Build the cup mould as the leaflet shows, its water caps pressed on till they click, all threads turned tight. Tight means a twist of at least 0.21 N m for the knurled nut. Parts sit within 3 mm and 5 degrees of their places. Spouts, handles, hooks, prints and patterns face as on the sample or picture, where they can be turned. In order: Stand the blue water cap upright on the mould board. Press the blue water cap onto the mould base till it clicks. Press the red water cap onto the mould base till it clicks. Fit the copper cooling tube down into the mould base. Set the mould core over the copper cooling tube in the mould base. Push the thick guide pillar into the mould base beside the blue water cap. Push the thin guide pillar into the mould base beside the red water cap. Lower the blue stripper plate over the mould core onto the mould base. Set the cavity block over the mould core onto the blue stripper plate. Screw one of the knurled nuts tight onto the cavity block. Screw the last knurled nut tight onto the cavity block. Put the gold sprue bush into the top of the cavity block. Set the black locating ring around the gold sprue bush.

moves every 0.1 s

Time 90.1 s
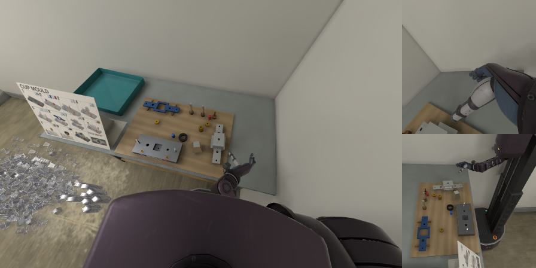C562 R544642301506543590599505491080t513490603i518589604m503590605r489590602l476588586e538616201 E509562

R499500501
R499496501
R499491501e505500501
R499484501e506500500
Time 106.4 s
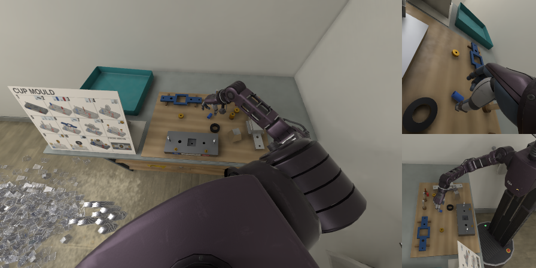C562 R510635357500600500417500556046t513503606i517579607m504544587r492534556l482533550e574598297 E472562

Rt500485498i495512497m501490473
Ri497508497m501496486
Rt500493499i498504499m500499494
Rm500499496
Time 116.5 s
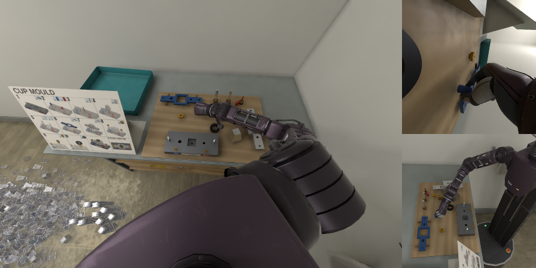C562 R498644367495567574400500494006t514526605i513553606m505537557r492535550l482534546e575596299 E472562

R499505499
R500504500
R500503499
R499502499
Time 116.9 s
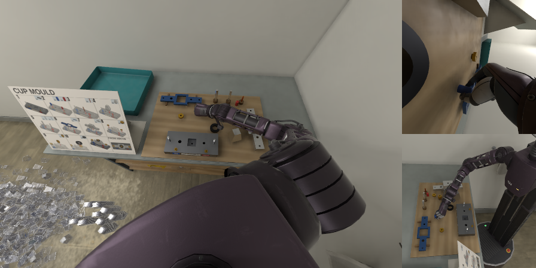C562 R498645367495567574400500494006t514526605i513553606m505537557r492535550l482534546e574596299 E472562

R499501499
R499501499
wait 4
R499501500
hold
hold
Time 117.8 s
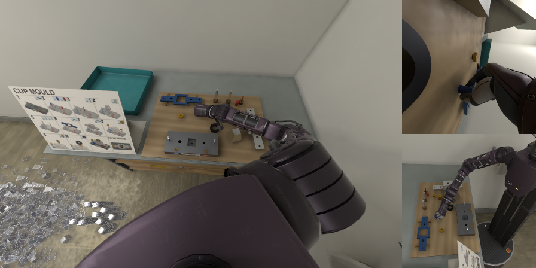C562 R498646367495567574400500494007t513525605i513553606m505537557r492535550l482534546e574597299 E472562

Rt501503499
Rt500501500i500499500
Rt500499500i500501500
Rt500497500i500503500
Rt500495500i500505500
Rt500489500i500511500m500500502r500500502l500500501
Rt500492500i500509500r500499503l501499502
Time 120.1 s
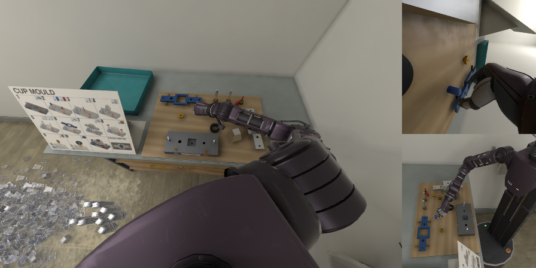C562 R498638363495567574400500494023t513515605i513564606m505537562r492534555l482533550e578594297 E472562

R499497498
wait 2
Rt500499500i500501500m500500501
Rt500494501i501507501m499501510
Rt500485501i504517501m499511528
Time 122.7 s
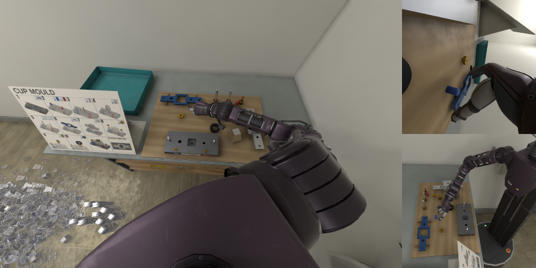C562 R498637362495567574400500494080t513489603i520589604m505590606r492534555l482533550e578594297 E472562

R499498500498501500500t500518502i500486501m500488500
R499497500495502500500
R499495501491503499500t500514501i500489500m500489500
R499494502488504499500t500509499i500491499m500489499
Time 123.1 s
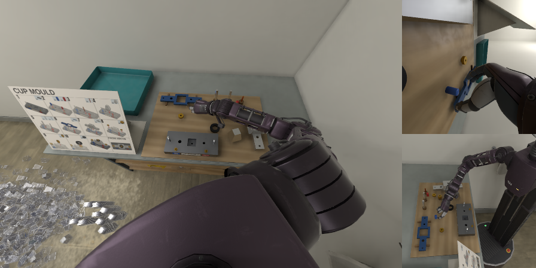C562 R498636362497571570400500496058t513506605i520575605m505578606r492534555l482533550e578593299 E472562

R498493504484505500500t500509500i500489500m500488500
R498494505483507501500t500506500i500490500m500488500
R498495506486509506500t500505500i500495500m500495500
R499496507490510510500t500499500i500499500m500499500
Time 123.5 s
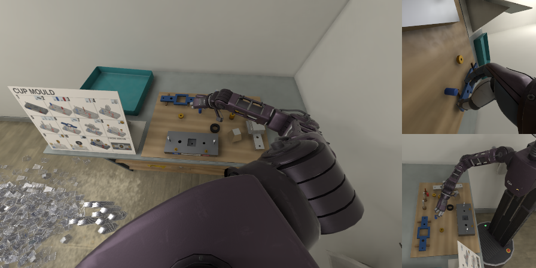C562 R498634364500585553400495507039t513513605i520565605m505566605r492534555l482533550e576590304 E472562

R499498508489509511500t500505499i500497500m500498499r500500499l500500499
R499500508486507509500t500501500i500499500m500498500r499500500l500500501
R498501507482505505500t500504500i500498500m500497500l500500499
R499501506480504501500t500499500i500501500m500499500l500500501
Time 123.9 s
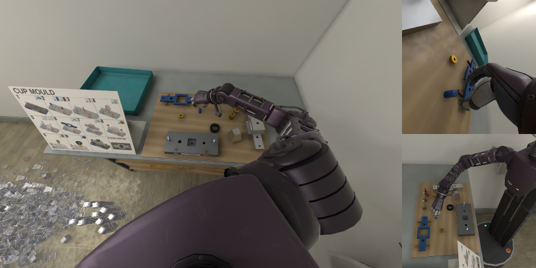C562 R498635367495594534402488519035t513516605i520563605m505564605r491534555l482533550e574589306 E472562

R499501504480503499500
R499501503481502498500t500499500
R498501501483501498500
R498501500486501497500
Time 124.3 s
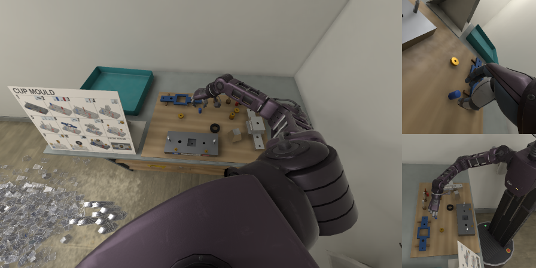C562 R498635367498599510403496523036t513515605i520564605m505564605r491534555l482533551e568588312 E472562

R499501500489501498500
R500501500492501498500
R500500500496500499500
hold
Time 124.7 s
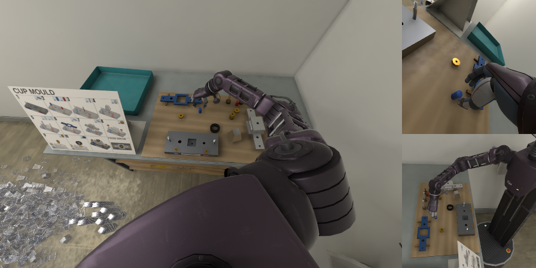C562 R498636367500600500403500524036t513515605i520564605m505564605r491534555l482533551e565587314 E472562

R499499499500500500500
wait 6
R500504499t500503500i500499500m500499500l500500499
R500509499t500507499i500497500m500497500r500500499l500500498
R500515499t500502500i500499500m500499500r501500500l501500500
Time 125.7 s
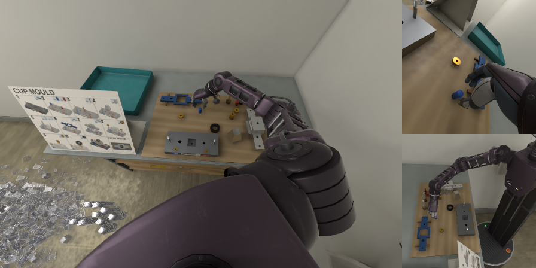C562 R498637367500600500403500524034t513516605i520564605m505563605r491534555l482533550e564588314 E472562

R500517499t500506499i500497500m500497500r500500499l501500499
R500516499t499500500i500499500m501500500r500500501l500500501
R499513499t500505499i500497499m500498499r500500499l500500499
R499507499t500500501i500499500m500499500r500500501l500500501
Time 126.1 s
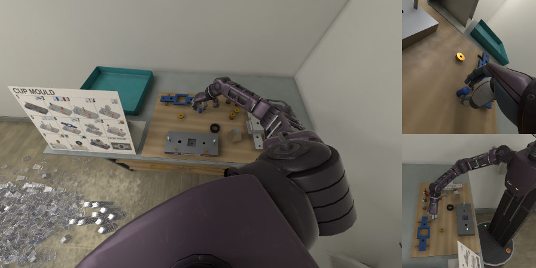C562 R498643367500600500403500524027t513521604i520561605m505561605r491534555l482533550e562590313 E472562

Rt501504500i500497500m500497500r500500499l500500499
Rt500499500i500500501m500500501r500500501l500500501
Rt500498500i500499500m500500501
hold
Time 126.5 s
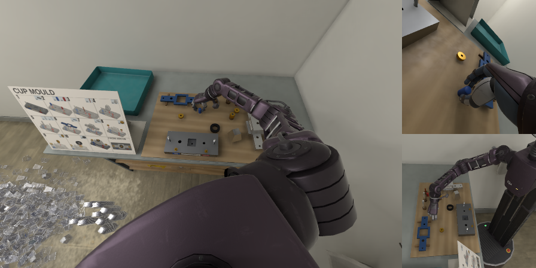C562 R498644367500600500403500524025t513522604i520559606m505559605r492533555l482533550e562591313 E472562

hold
hold
Rt500499500
R500498499
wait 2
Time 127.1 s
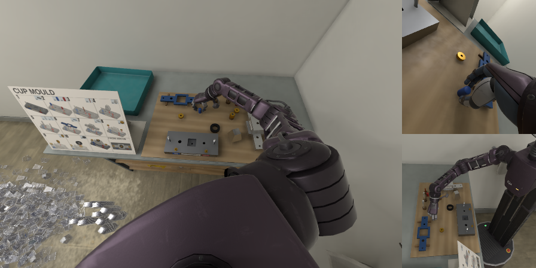C562 R498644367500600500403500524027t513520604i520559605m505560606r492534556l482533550e562590313 E472562

R499500499
hold
Rt500505500i500496500m500494499
hold
Ri500496500m500494500
Rt500504500i500496500m500495500
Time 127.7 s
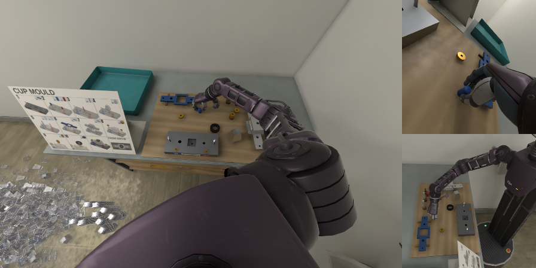C562 R498644367500600500403500524019t513523604i520555605m505555605r492534556l482533550e562591313 E472562

Rt500503500i500496500m500496500
Rt500503500i500496500m500495500
Rt500499500i500495500m500495500
Rt500502500i500499500m500499500
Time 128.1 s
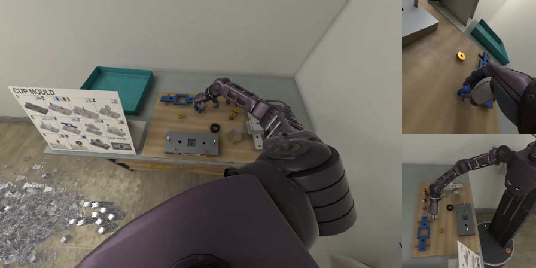C562 R498644367500600500403500524013t513525605i520551606m505550606r492534556l482533550e562591313 E472562

Rt501508498i499498499m500499498r500500498l500500499
Rt501512497m500499498l501500498
Ri499497499m500497498r500500497
Ri500495498m500495498l501501498
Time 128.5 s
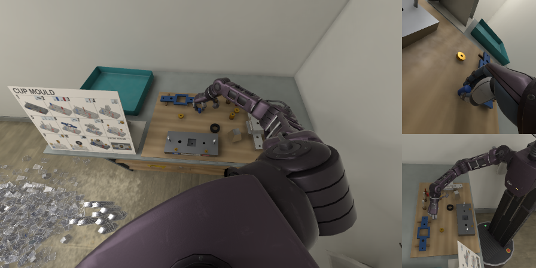C562 R498644367500600500403500524012t513527604i520552605m505551605r492533554l482533549e562591313 E472562

Ri500494498r500500498l501500498
Rr500500498
Rr500500498l500500498
R499498499
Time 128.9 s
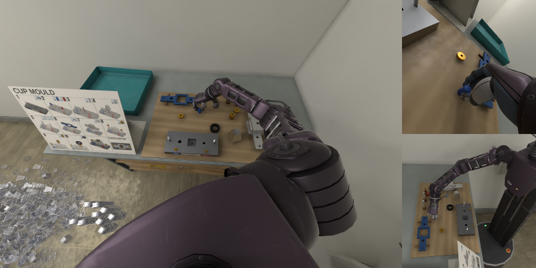C562 R498644367500600500403500524011t513527604i521551605m506550605r492533552l483533547e562591313 E472562

R499492499r500500498l500500498
R498484496
R494478487r500500498l500500498
R489474476
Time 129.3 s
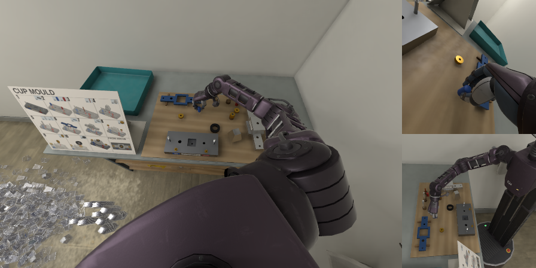C562 R497639365500600500403500524011t513527604i521551605m506550605r492533550l482533545e564589313 E472562

R483476462
R478480453
R475485446r500501499l500501499
R474489446
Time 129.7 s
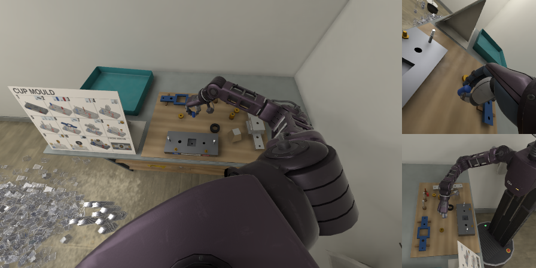C562 R489631349500600501403500524011t513527604i521551605m506550605r492533549l482533544e569589311 E472562

R474492445
R473494444
R474497444m499496499r500501499l500501500
R474499446
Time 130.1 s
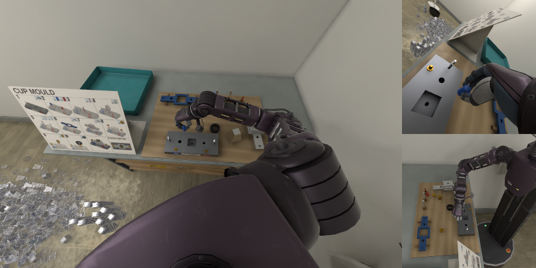C562 R480629330500600501403500524011t513527604i521551605m506550605r492534548l482534543e566594308 E472562

R477500452
R480501459e484513496
R486503470r499501500e489505502
R490504480e493503502
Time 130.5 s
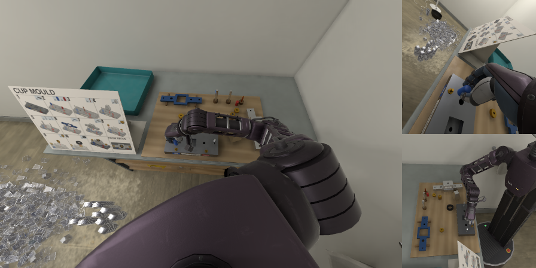C562 R472629312500600501403500524011t513527604i521551605m505550605r492535547l482535543e559600306 E472562

R495503490
hold
hold
R499500499
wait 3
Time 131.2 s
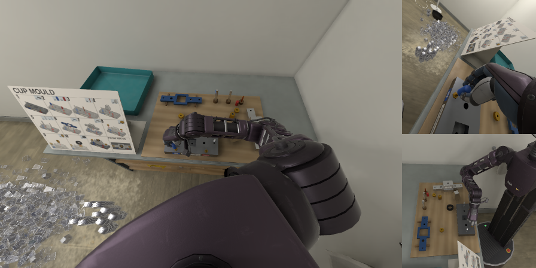C562 R470630308500600500403500524011t513527604i521551605m505550605r491536547l481535543e558601306 E472562

hold
R499501500
hold
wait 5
R500500499
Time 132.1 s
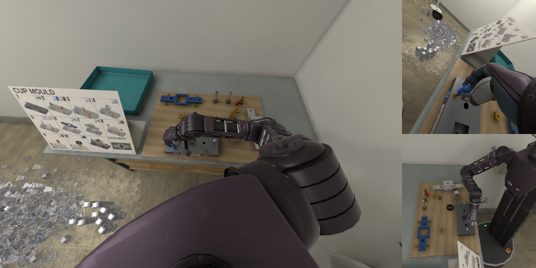C562 R470630308500600500403500524011t513527604i521551605m505550605r491536547l481535543e558601306 E472562

R501501499501500501500
R501503499
R501504499
R500505499
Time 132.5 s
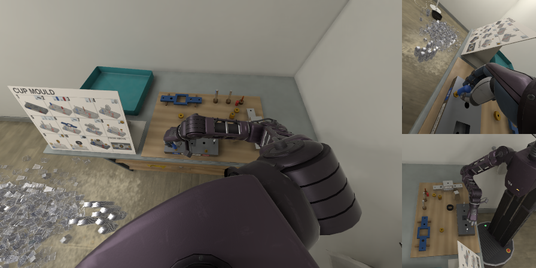C562 R471631308499600501403499524011t513527604i521551605m505550605r491536547l481535543e559601305 E472562

R500505499
R499505500
R499504500
hold
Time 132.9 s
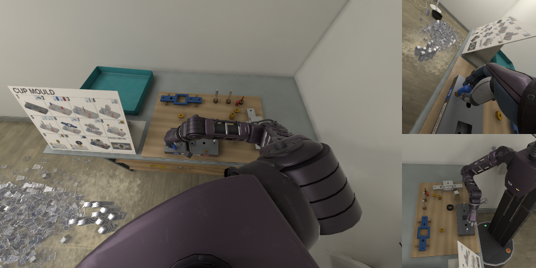C562 R471633308499600501403499524011t513527604i521551605m505550605r491536547l481535543e560601304 E472562

Ri498494499
hold
hold
R499502499t501516495i498490497m500493497
